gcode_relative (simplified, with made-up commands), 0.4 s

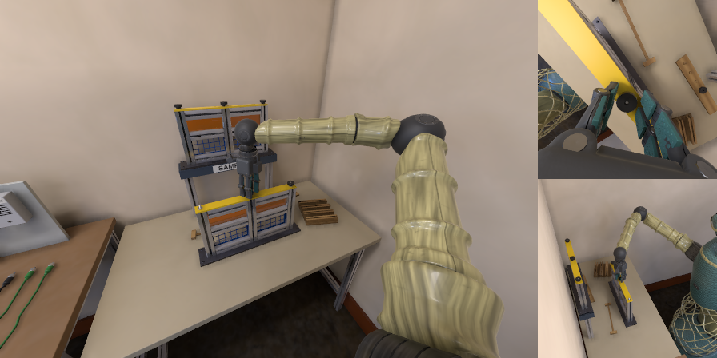R 675 -287 285, 2 2 -100, 50 -86 0, 40. Base. Head -31 30. Camera 128 -48 678, 74 -44 -50, -51 -86 0

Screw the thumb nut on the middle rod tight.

G91 G1 X0.4 Y0.1 Z-0.2 A-0.3 B0.2 C1.0 S19.6
